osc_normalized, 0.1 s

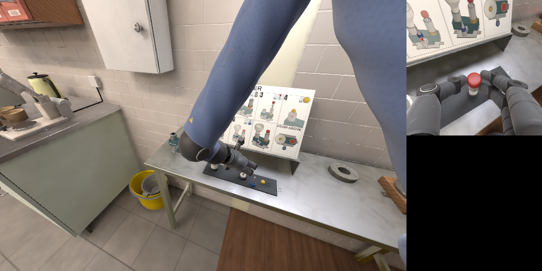R 606 -132 103, 52 -53 -67, -71 -70 1, 24, tips 0 -26 177, 15 21 179, -15 20 178. Camera 143 8 563, 82 9 -57, 11 -99 0

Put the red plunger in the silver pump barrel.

[0.000, 0.000, 0.000, 0.000, 0.000, 0.000, 1.00, 0.000, 0.067, -0.031, 0.000, -0.050, -0.019, 0.000, -0.042, -0.019]
